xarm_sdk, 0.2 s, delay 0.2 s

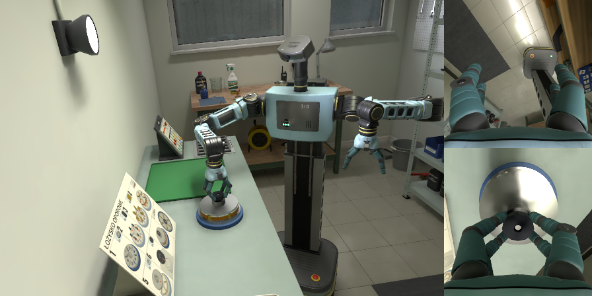R 530 -234 102, 0 0 -100, -76 65 0, 32, tips 19 -24 131, 19 24 130, -19 25 130, -19 -24 130. L 330 300 208, 0 0 -100, 0 -100 0, 112, tips 19 66 131, 19 -66 131, -19 -66 131, -19 66 131. Base. Camera 1500 289 783, -82 -41 -40, -41 91 -8
right.set_servo_cartesian([530.2, -234.3, 102.1, -179.8, -0.1, -130.6])
right.set_gripper_position(243)
right.move_thumb(18.7, -23.8, 130.7)
right.move_index(18.6, 24.3, 130.2)
right.move_middle(-18.6, 24.5, 130.5)
right.move_ring(-18.6, -23.9, 130.5)
left.set_servo_cartesian([330.2, 300.3, 207.7, -180.0, 0.1, 0.0])
left.set_gripper_position(850)
left.move_thumb(18.6, 66.1, 131.0)
left.move_index(18.6, -66.1, 131.0)
left.move_middle(-18.6, -66.1, 131.0)
left.move_ring(-18.6, 66.1, 131.0)
base.move(0.0, 0.0, 0.0)

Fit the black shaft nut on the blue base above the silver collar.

right.set_servo_cartesian([530.6, -233.5, 100.7, -179.7, -0.2, -185.1])
right.set_gripper_position(128)
right.move_thumb(17.7, -11.8, 127.7)
right.move_index(21.6, 4.3, 123.2)
right.move_middle(-15.6, 3.5, 123.5)
right.move_ring(-15.6, -3.9, 123.5)
left.set_servo_cartesian([330.5, 300.5, 207.6, -180.0, 0.1, 0.0])
base.move(0.1, 0.0, 0.0)
